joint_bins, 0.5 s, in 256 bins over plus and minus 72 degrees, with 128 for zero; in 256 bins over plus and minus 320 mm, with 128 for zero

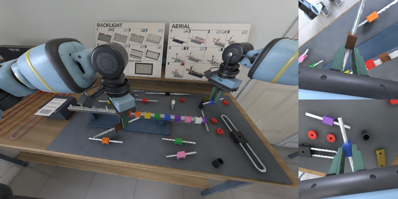R joints 135 35 -108 71 -72 91 -82, 606 -272 108, -9 0 -100, 90 43 -8, 17. L joints 126 34 -82 114 108 -100 34, 409 118 139, -14 -1 -99, 74 66 -10, 17. Torso joints 373. Base. Camera 209 8 432, 74 8 -67, 10 -99 0

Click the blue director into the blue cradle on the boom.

127 112 141 140 137 138 98 1 132 124 115 81 133 118 160 1 129 128 128 128
